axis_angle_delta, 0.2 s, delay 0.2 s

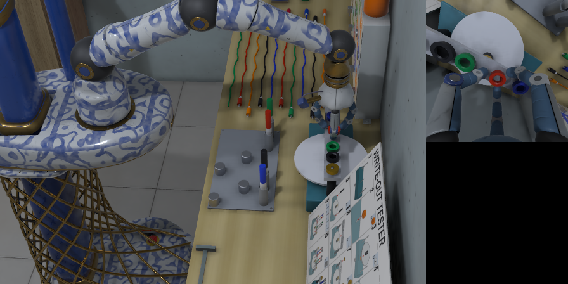R 656 -38 133, 0 0 -100, 7 100 0, 37, tips 0 -26 147, 23 14 146, -23 13 147. Base. Camera 544 -1331 1302, -11 72 -68, 99 8 -7

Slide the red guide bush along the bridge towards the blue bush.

position: 0.0 0.0 -0.1; gripper: 2.7; thumb: 0.0 0.8 0.0; index: -0.6 -0.4 0.0; middle: 0.1 -0.1 0.0
base: 0.0 0.0 0.0
